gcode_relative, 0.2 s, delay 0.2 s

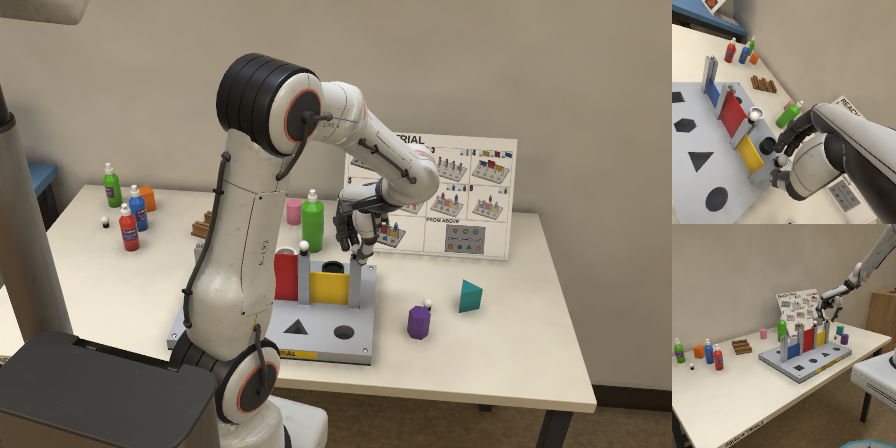R 570 -41 945, 4 4 -100, 74 67 6, 31, tips 21 38 176, 34 88 176, 9 94 177, -14 58 84, -31 57 75. Base. Camera -490 -313 1736, 80 24 -56, 30 -95 2

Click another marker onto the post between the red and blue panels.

G91 G1 X0.0 Y0.0 Z0.0 A0.0 B0.0 C0.0 S45.7
M100 (ring) 0.2 -0.2 2.2
M100 (little) -0.4 -0.3 1.6
